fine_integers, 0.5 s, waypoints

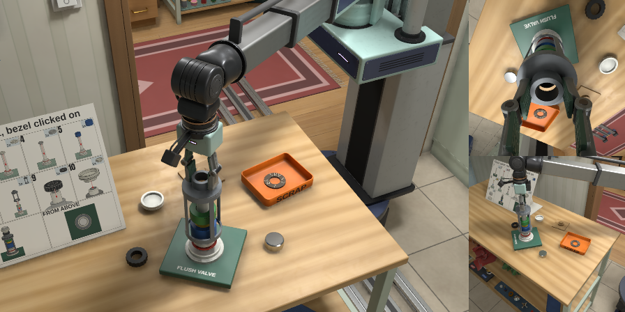R 747 541 240, 0 0 -100, 61 -79 0, 38. Camera 1029 1316 1021, -31 -68 -66, -91 41 1
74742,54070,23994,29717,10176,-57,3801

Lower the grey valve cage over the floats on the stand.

74747,54073,19218,29718,10177,-50,2990
